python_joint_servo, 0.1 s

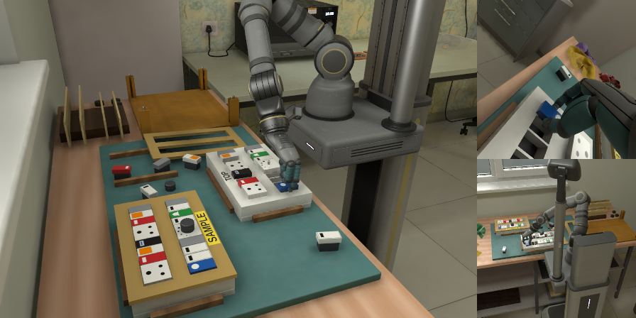R joints 31 48 70 126 -37 17 -32, 325 279 866, 1 2 -100, 3 100 2, 7, tips 14 25 104, 14 52 104, 6 38 52. Torso joints 536. Base. Camera 681 949 1321, -30 -83 -46, -94 34 0
arm.servo_j([0.543, 0.836, 1.224, 2.201, -0.646, 0.295, -0.554])
arm.gripper.move(0.007)
arm.move_thumb(0.014, 0.025, 0.104)
arm.move_index(0.014, 0.052, 0.104)
arm.move_middle(0.006, 0.038, 0.052)
torso.move(0.536)
base.move(0.000, 0.000, 0.000)

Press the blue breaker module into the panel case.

arm.servo_j([0.530, 0.842, 1.203, 2.199, -0.654, 0.288, -0.555])
arm.gripper.move(0.000)
arm.move_thumb(0.018, 0.056, 0.089)
arm.move_index(0.018, 0.023, 0.089)
torso.move(0.535)
